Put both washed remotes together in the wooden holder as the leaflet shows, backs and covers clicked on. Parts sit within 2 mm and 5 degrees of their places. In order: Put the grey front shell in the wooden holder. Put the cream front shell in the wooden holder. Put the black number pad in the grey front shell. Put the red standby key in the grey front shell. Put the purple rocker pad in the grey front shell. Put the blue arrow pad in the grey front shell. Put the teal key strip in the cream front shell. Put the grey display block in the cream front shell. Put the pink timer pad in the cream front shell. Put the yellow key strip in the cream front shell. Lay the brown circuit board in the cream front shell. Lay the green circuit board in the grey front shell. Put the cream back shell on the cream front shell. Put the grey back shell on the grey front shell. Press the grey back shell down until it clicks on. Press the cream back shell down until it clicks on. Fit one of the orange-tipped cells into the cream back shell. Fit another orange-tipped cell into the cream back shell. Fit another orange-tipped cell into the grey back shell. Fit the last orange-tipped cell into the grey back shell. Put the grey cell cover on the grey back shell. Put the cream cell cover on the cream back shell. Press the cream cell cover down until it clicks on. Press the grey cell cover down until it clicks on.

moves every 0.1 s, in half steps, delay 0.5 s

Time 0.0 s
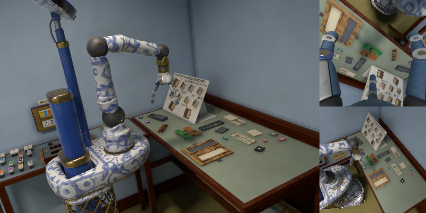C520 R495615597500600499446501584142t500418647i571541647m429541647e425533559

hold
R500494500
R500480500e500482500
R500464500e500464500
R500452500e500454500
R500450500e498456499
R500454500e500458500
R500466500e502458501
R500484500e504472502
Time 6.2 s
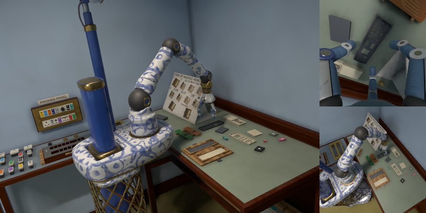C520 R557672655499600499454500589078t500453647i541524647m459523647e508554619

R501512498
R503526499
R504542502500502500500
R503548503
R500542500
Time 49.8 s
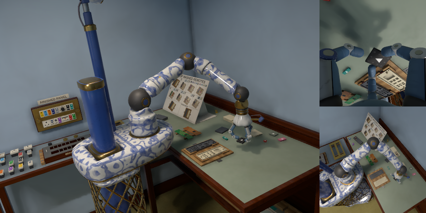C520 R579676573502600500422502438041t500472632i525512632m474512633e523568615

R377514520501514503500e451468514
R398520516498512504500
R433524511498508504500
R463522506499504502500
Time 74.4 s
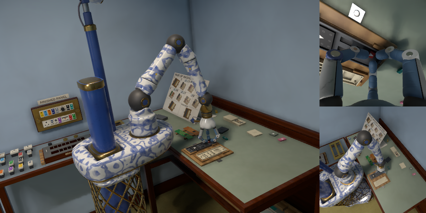C520 R545683595501600500589499545017t500483633i514508633m485508633e512545603

R423494591500470500500
R417498595500468500500
R414498596501468503500e434496544
R415498599501468503500
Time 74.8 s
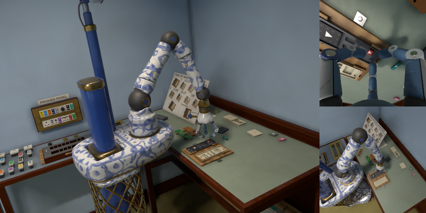C520 R540676600501600500584499554034t500474633i521512633m479512633e503539605

R415500599500466500500
R415500599500466500500
R414498601502468501500
R414498601501468503500
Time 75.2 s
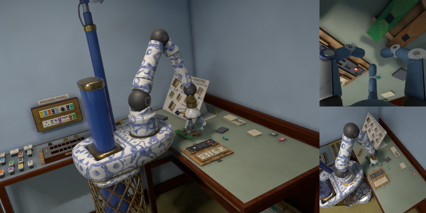C520 R523675620501600500569500572036t500474632i522513633m478513633e490537614

R415500599501466503500
R417500600502466501500e433520530
R417498600502468501500
R414498601502468501500
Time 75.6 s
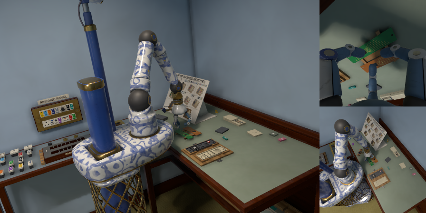C520 R505675641501600500550500587036t500474632i522513633m477513633e474538622

R415498599502468501500
R415498599502468501500
R415500599502468501500
R419500596502468501500
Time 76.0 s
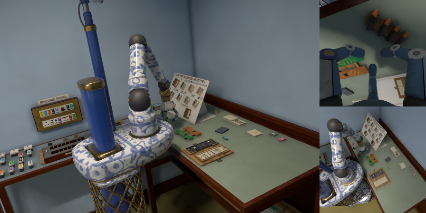C520 R487675663500600500528500596036t500474632i522513633m477513633e459542628

R430504584502468501500e467542527
R444506567502472501500e475540524
R462508545502478501500e486530518
R478508527502484501500
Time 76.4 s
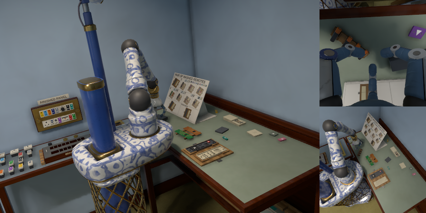C520 R469674684500600500504500600036t500474632i522513633m477513633e449549634

R491504511
hold
hold
hold
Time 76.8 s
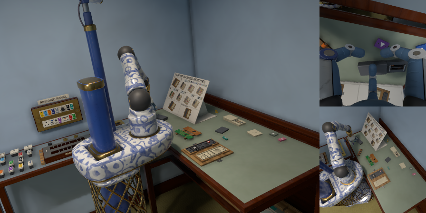C520 R456676698500600500484500599036t500474632i522513633m477513633e443557639

hold
R500512500
R497526501
R497542503500498500500
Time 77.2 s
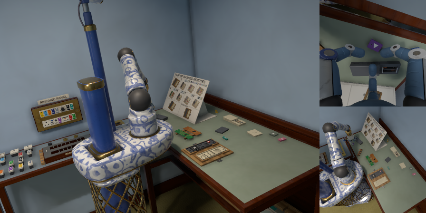C520 R455676700500600500481500598036t500474632i522513633m477513633e443558640

R497550503
R499544502
R500530500
R498514499
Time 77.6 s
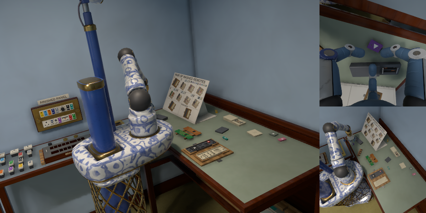C520 R455679700500600500481500598036t500474632i522513633m477513633e443560641

hold
hold
Rt500504500i498499500m502499500
Rt500507500i496498500m504498500
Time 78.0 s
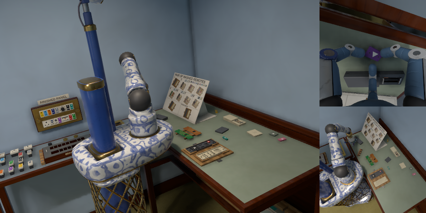C520 R454688700500600500480500598036t500474632i522513633m477513633e443566644

Rt500506500m504498500
Rt500504500i496497500m504498500
Rt500503500i498499500m502499500
Rt500499499i497499498m503499498
Rt500500498i495498497m505497497
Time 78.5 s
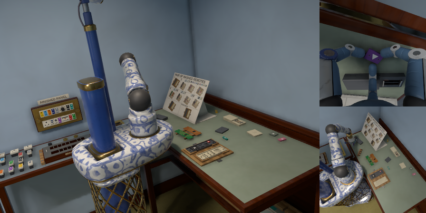C520 R454688700500600500480500598033t500476633i521512633m478512633e443566644

hold
Ri495498497m505498497
hold
hold
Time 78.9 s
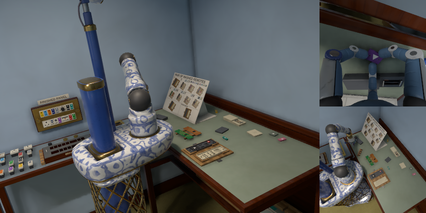C520 R454688700500600500480500598026t500481633i519511633m480511633e443566644

hold
hold
hold
hold
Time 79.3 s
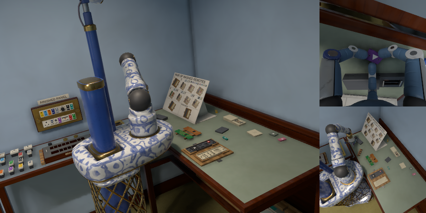C520 R454688700500600500480500598026t500480631i519510633m480510633e443566644

hold
R500498500
R500496500
R502492501
R501488498
R501482498
R500480500
R500482500
R500488500
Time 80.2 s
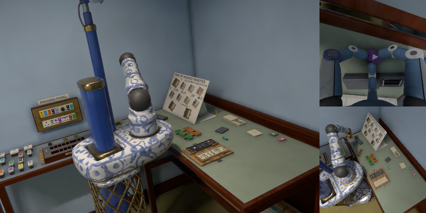C520 R454688700500600500480500598026t500480632i519510633m480510633e443566644

hold
hold
hold
R504488495
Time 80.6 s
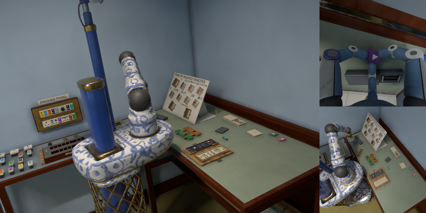C520 R454684700500600500480500598026t500480632i519510633m480510633e443563643

R510474487500498500500
R524464463500496500500
R542464437498494499500
R561474413498494499500e533442464
R575490395497494501500e544444462
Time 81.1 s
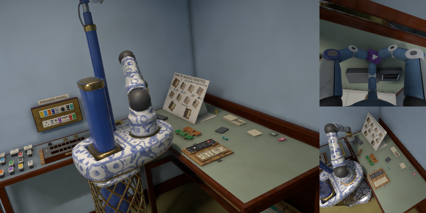C520 R454683700500600500480500598026t500480632i519510633m480510633e444562642

R578498385499492502500e554450464
R579500384498492499500e559456464
R578500385498492499500e563462464
R578500385498494499500
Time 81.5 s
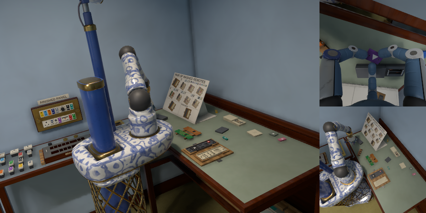C520 R461676691500600500477500597026t500480632i519510633m480510633e448551635

R580500386498494499500
R578500385498492499500
R578500385498492499500
R578498387498494499500
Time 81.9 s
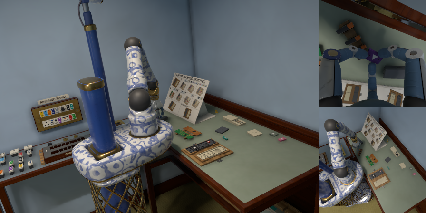C520 R477676667500600500472499596026t500480632i519510633m480510633e461541628

R578498387498494499500i495499497
R578500385498494499500
R578500387498494499500
R579500388498494499500
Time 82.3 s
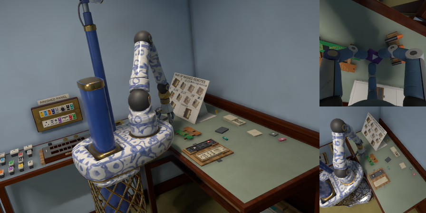C520 R494675643499600501466499594026t500480632i519510633m480510633e478536618

R579500388498494499500
R577502389498494499500
R568512400498494499500
R556520417498494499500i495499498
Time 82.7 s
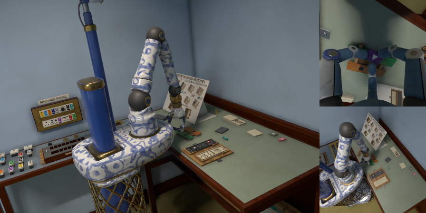C520 R510675619499600501462499593027t500480632i519510632m480510633e495533603

R540524445496496498500
R524520469
R510512487499498497500
hold
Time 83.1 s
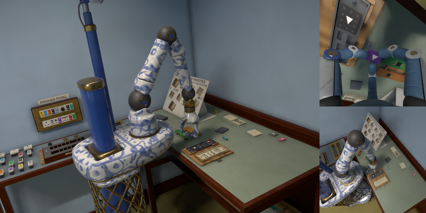C520 R527676596499600501458499591027t500480632i519510632m480510632e507535586

hold
hold
R499502502
R497508501500502500500
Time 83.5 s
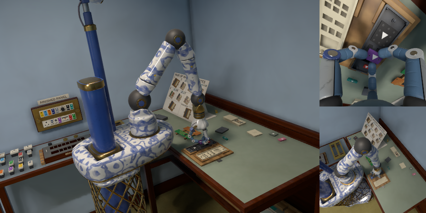C520 R534680585499600499455500589026t500480632i519510632m480510632e513538582

R497510501
R497510501
R497510501500502500500
R497508501
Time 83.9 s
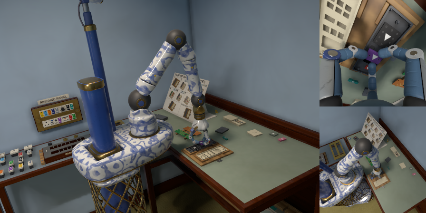C520 R534680585500600500454500589026t500480632i519510632m480510632e513538582

R500506500
R500504500
R501502503
R501502503
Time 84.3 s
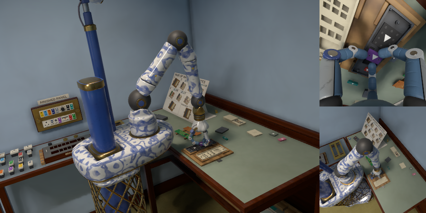C520 R533683585500600500455500589026t500480632i519510632m480510632e515540583

hold
R500502500
R500504500i496500498m503499498
Ri499500500m501500500
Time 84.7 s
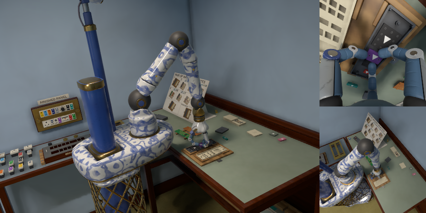C520 R533684585500600500456500590026t500480632i519510632m480510632e516541583

Rt500499500i501500500m500501500
Rt500498500i501501500m499501500
Rt500497500i502501500m498501500
Ri503502500m498501500
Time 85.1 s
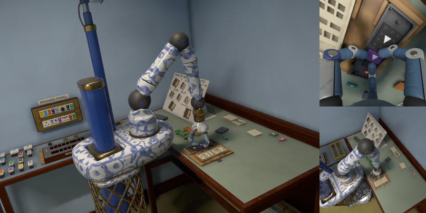C520 R533684586500600500456500590026t500480632i520509632m481510632e516541583

Rm498501500
Rt500499500
Ri502501501
hold
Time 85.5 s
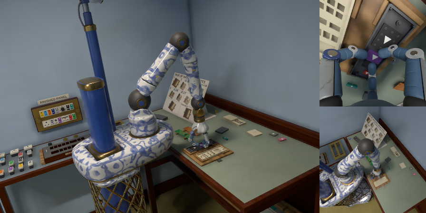C520 R533685586500600500456500590028t500478631i520510632m480510632e517541583

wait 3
R500486500500498500500
R497472503500496500500i501501501
R490460513500486500500i499501500
R480456526500476500500t500499501m500501500e450466516
R462466555500466500500
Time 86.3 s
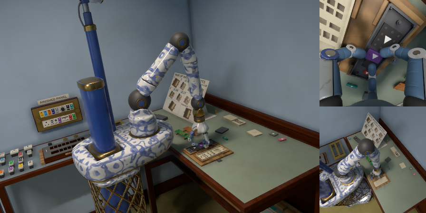C520 R533685586500600500456500590033t500476631i522511632m478511632e517541583

R444480583499460502500
R432492600499458502500
R427498608502456501500
R426500610502456501500
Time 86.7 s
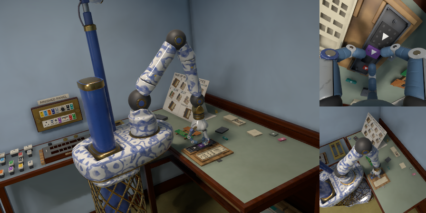C520 R532678588500600500450501586034t500476631i523512633m478511632e509535584

R425500612502456501500
R425500612501456503500
R425500612501454503500
R426500610502454501500
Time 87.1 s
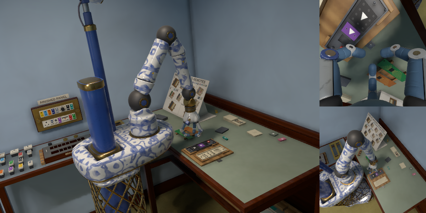C520 R520674605500600499427501569034t500475632i522512633m478512632e499533597

R425500612502456501500e447514554
R426500610502456501500
R425500612502456501500
R426500610502456501500
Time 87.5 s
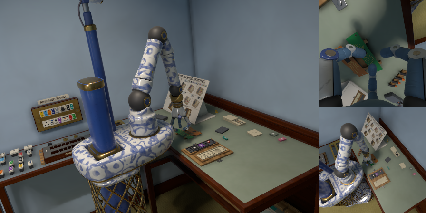C520 R504675629500600499409500541034t500475632i522512633m478512632e488534610

R425500612502456501500
R425498612502456501500
R425498612502456501500
R426500610502454501500e470546546
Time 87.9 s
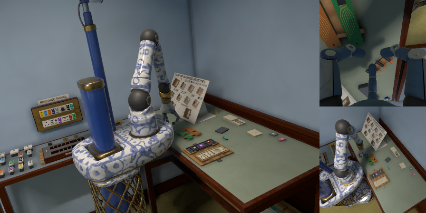C520 R488675653500600499400500509034t500475632i522512633m478512632e477538621

R425500612502456501500
R423500611502456501500
R425500612502456501500
R426500610502454501500
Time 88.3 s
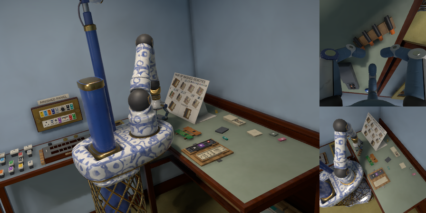C520 R472675676500600499403500477034t500475632i522512633m478512632e471545631

R427500608502454501500
R437504593502458501500
R452510573502460501500
R469510548504468502500
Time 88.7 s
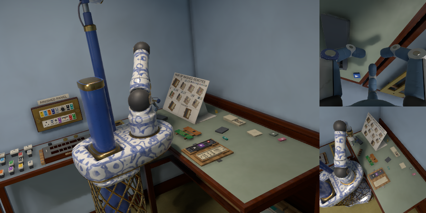C520 R456675700500600499415499447034t500475632i522512633m478512632e465559642

R484508528504478502500
R493504512
hold
hold
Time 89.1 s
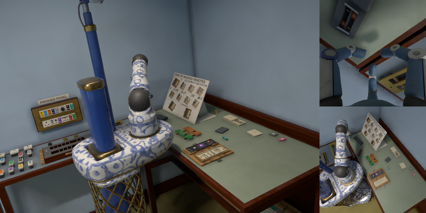C520 R442675720500600498436499423034t500475632i522512633m478512632e458578651

hold
R502510501
R504524502
R504542502501500498500
